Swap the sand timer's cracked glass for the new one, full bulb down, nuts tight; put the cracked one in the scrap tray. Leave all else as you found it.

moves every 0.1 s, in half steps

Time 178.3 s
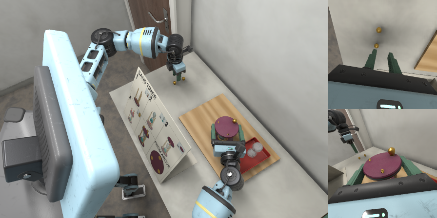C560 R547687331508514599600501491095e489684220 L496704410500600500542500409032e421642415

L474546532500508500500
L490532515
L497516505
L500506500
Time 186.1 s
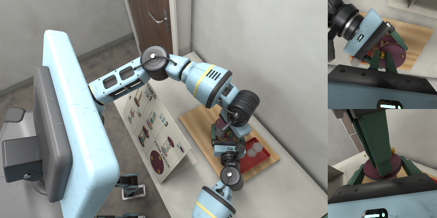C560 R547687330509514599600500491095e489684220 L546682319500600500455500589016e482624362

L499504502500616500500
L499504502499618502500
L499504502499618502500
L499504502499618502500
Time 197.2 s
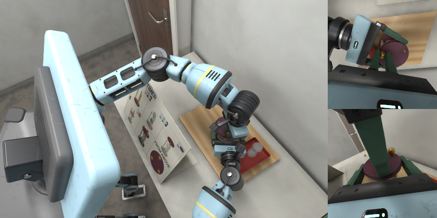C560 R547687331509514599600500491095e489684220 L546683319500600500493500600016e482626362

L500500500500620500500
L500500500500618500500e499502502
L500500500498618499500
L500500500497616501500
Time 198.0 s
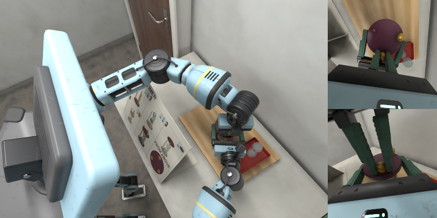C560 R547687330509514599600501491095e488684220 L546683319500600500600500497016e483630363

L499500502500612500500e498500504
L500500500500612500500
L500500500499612502500
L500500500499614502500
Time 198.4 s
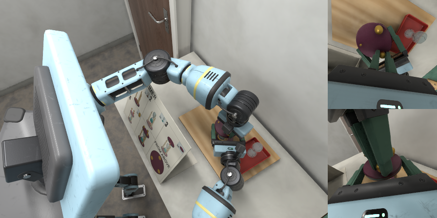C560 R547687331509514599600501491095e489684220 L546683319500600500555500416016e483631364

L500500500499612502500
L500500500500612500500
L500500500500614500500
L500500500499604502500
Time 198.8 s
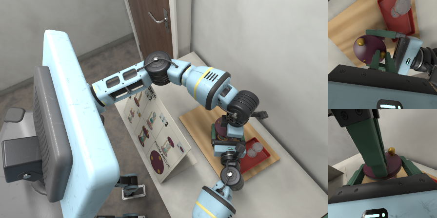C560 R547687331509514599600501491095e488684220 L546683319500600500473500404016e483632364

L500500500499566502500
hold
hold
hold
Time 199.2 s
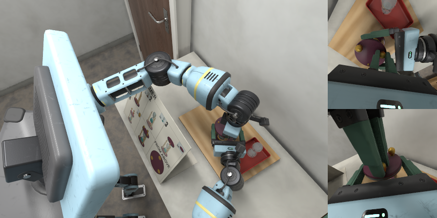C560 R547687331508514599600501491095e489684220 L546683319500600500455500411016e483633364

L500500500500452500510e497490501
L500500500500406500500
L500500500500388500500
L502500501500388500500
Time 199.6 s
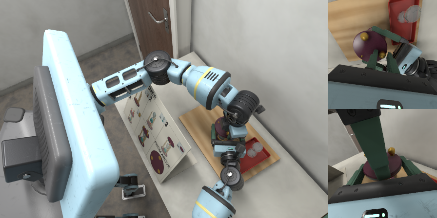C560 R547687330508514599600501491095e488684220 L546683319500600500521500402026e483632364

L502500501501388498500
L500500500501388498500
L499500502500390500500e496490503
L499500502500388500500
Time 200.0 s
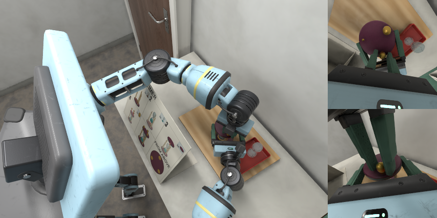C560 R547687330508514599600501491095e488684220 L546683319500600500587500451026e483630364

L500500500500388500500
L501500498500390500500
L500500500500388500500
L500500500500384500500
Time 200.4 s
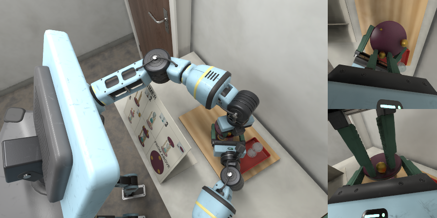C560 R547687330508514599600501491095e489684220 L546683319500600500594500535026e483629363

L500500500502382501500e497486496
L500500500502384501500
L500500500501382498500
L500500500501382498500
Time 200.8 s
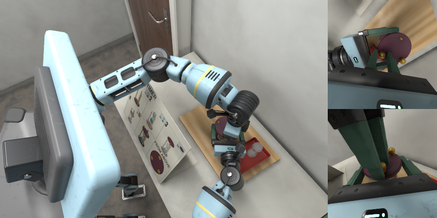C560 R547687331508514599600501491095e489684220 L546683319500600500531500595026e482627363

L500500500502382501500
L500500500500384500500
L500500500500382500500e500486496
L500500500500382500500
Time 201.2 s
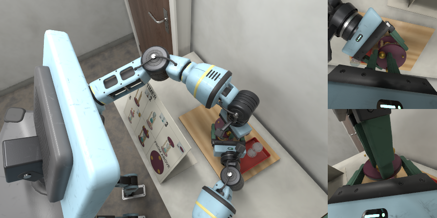C560 R547687331508514599600500491095e489684220 L546683319500600500445500584026e482625362

L500500500502382501500
L500502500502384501500
L500500500501382498500
L500500500501382498500
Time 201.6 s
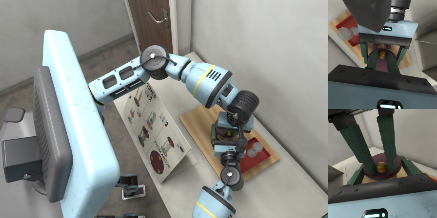C560 R547687330508514599600501491095e488684220 L546683319500600500400500509026e482623362

L500500500500436500484
L500500500499532502500
L500500500499596502500e502504501
L499500502500616500500
